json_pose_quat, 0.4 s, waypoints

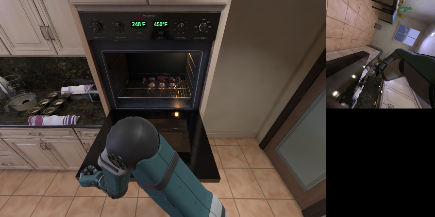R 448 395 296, 90 14 -41, -15 99 0, 0, tips 15 42 124, 22 51 125, 4 49 125. Base. Head -15 38. Camera 23 151 945, 76 -20 -62, -26 -97 0
{"arm": {"position": [0.448, 0.395, 0.296], "rotation": [0.541, -0.064, 0.837, 0.043], "gripper": 0.000, "thumb": [0.015, 0.042, 0.124], "index": [0.022, 0.051, 0.125], "middle": [0.004, 0.049, 0.125]}, "base": [0.000, 0.000, 0.000], "head": [-0.262, 0.669]}

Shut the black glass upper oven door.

{"arm": {"position": [0.390, 0.409, 0.214], "rotation": [0.596, -0.176, 0.782, 0.032], "thumb": [0.015, 0.044, 0.123], "index": [0.021, 0.049, 0.125]}}
